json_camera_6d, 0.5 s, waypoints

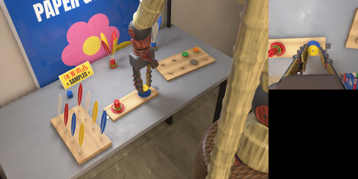R 41 -18 1184, 7 71 70, 80 -46 39, 35. Base. Camera 873, -7 -71 -70
{"arm": {"position": [0.041, -0.018, 1.184], "rotation": [-0.598, -0.530, 0.601, 0.798, -0.462, 0.387], "gripper": 0.035}, "base": [0.000, 0.000, 0.000]}

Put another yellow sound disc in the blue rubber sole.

{"arm": {"position": [0.043, -0.009, 1.193], "rotation": [-0.598, -0.530, 0.601, 0.798, -0.462, 0.387], "gripper": 0.031}, "base": [0.000, 0.000, 0.000]}
